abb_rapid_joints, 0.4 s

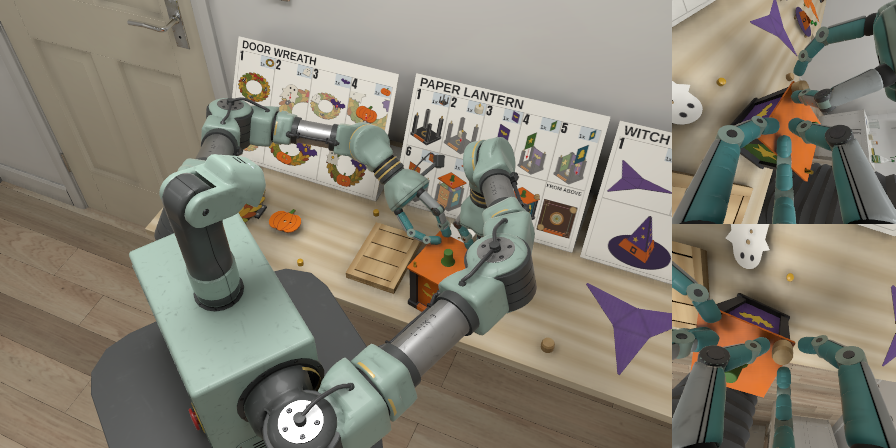R joints 94 -9 -104 56 -108 96 -74, 546 103 144, 0 -1 -100, 33 -95 1, 38, tips 0 -27 146, 23 13 146, -23 13 146. L joints 59 62 -74 102 -69 45 -73, 507 185 141, 25 -82 -52, 15 -50 85, 14, tips 0 15 147, 13 -7 146, -13 -7 146. Torso joints 387. Base. Camera -61 -661 1312, 25 62 -74, 89 -46 -8
T_ROB_R: MoveAbsJ [93.5,-9.2,-104.1,56.1,-108.2,96.3,-74.3], vmax, fine, tool0;
T_ROB_R: g_MoveTo 37.7;
T_ROB_R: Set_thumb [0.0,-26.8,146.3];
T_ROB_R: Set_index [23.3,13.5,146.5];
T_ROB_R: Set_middle [-23.3,13.1,146.5];
T_ROB_L: MoveAbsJ [58.6,62.0,-73.6,101.8,-69.1,45.3,-73.4], vmax, fine, tool0;
T_ROB_L: g_MoveTo 13.5;
T_ROB_L: Set_thumb [0.0,14.7,146.5];
T_ROB_L: Set_index [12.9,-7.3,146.0];
T_ROB_L: Set_middle [-12.9,-7.3,146.1];
Set_torso [387.5];
Set_base [0.0,0.0,0.0];

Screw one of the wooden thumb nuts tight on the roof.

T_ROB_R: MoveAbsJ [94.9,-9.7,-106.6,55.7,-104.6,94.5,-129.0], vmax, fine, tool0;
T_ROB_R: Set_thumb [0.0,-26.9,146.3];
T_ROB_R: Set_index [23.4,13.6,146.4];
T_ROB_R: Set_middle [-23.3,13.1,146.3];
T_ROB_L: MoveAbsJ [58.6,62.0,-73.9,101.6,-69.4,45.5,-73.3], vmax, fine, tool0;
T_ROB_L: g_MoveTo 22.6;
T_ROB_L: Set_index [15.9,-15.3,149.0];
T_ROB_L: Set_middle [-14.9,-15.3,147.9];
Set_torso [385.3];
Set_base [0.1,0.0,0.0];
